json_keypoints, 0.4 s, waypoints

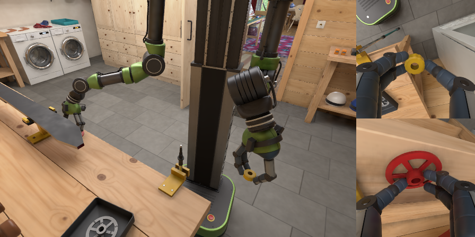R 389 -546 20, 45 22 -86, -22 97 13, 25, tips 0 -21 145, 12 21 146, -12 20 146. L 473 255 196, 0 0 -100, 58 82 0, 23, tips 0 21 145, 12 -19 146, -12 -19 146. Base. Camera 878 223 612, -76 -34 -56, -41 91 0
{"right": {"points": [335.3, -573.3, 123.6, 394.2, -567.9, 16.8, 384.3, -524.9, 22.8], "thumb": [0.0, -21.3, 144.9], "index": [11.5, 20.8, 146.3], "middle": [-11.5, 19.9, 146.2]}, "left": {"points": [472.5, 255.1, 315.8, 485.2, 272.5, 195.8, 460.5, 237.4, 195.8], "thumb": [0.0, 20.7, 145.0], "index": [11.5, -19.3, 146.0], "middle": [-11.5, -19.3, 146.0]}, "base": [0.0, 0.0, 0.000]}

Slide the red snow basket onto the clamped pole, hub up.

{"right": {"points": [335.3, -568.0, 126.8, 391.5, -551.5, 21.6, 386.6, -530.3, 24.6], "thumb": [0.0, -14.1, 143.1], "index": [11.5, 12.6, 144.3], "middle": [-11.5, 14.1, 144.9]}, "left": {"points": [472.2, 255.3, 316.0, 480.6, 266.5, 196.0, 464.5, 243.7, 196.0], "thumb": [0.0, 11.9, 142.5], "index": [11.5, -13.6, 143.8], "middle": [-11.5, -10.7, 143.2]}, "base": [0.1, 0.1, 0.000]}
